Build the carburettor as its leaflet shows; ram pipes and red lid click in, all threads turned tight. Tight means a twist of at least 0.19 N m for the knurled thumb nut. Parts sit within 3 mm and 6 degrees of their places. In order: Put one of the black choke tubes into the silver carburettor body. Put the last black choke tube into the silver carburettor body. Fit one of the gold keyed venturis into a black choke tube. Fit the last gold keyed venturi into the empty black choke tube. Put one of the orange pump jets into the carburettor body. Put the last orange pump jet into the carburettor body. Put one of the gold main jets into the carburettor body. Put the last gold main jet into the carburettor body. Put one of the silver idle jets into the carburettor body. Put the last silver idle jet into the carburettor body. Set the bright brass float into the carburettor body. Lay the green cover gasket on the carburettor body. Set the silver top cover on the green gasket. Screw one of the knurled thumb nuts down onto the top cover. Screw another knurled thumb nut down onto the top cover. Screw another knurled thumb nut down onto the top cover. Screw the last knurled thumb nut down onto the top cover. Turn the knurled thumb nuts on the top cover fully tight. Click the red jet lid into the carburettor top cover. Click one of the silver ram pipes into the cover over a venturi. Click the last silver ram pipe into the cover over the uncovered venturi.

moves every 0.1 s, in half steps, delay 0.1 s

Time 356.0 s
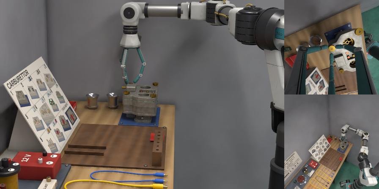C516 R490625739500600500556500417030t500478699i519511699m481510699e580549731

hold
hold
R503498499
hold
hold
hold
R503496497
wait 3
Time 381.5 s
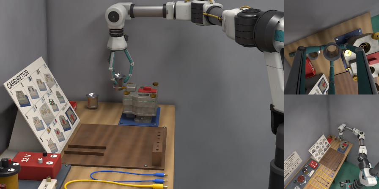C516 R479623747504599511557507418038t500477698i522514699m477514699e567547729

R543450482e531502507
R556472474
R579488465500502500500
R594496458t500531489i458473478m543475479
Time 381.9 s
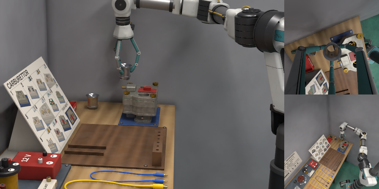C516 R487615744505599511557507418038t500477698i522514699m477514699e576546731

R599504455e590502510
R592510459
R567520469
R544524480
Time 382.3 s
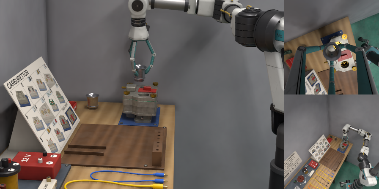C516 R504616737504599512556508418038t500477698i522514699m477514699e592546732

R521518489
hold
hold
hold
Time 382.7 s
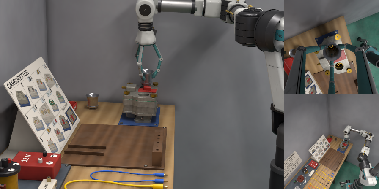C516 R508619735504599511556507418038t500477698i522514699m477514699e594547732

hold
hold
R499498497
hold
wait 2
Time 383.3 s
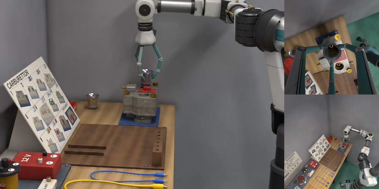C516 R507619735505599511556507418038t500477698i522514699m477514699e594547732

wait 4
R500498500498500499500
R497500501494500500500t500530490i457473478
R497500501492500499500
R498500499
